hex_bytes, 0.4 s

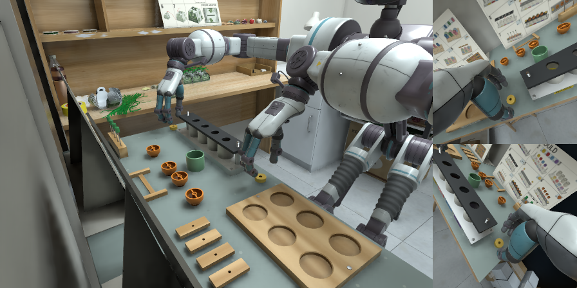R -168 354 941, 0 100 0, -45 0 -89, 47, tips 22 25 153, 33 92 154, 9 92 154. L 112 351 590, -1 100 0, 78 0 62, 63, tips 21 -16 153, 33 -99 155, 9 -100 154. Camera 408, -1 45 89, 100 2 0

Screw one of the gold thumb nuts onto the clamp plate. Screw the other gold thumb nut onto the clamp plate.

80182087F806803821A847FF8327FF8037DA7FF8007D37FF8007E288C8008007FF88C8027C8800803842800801838801
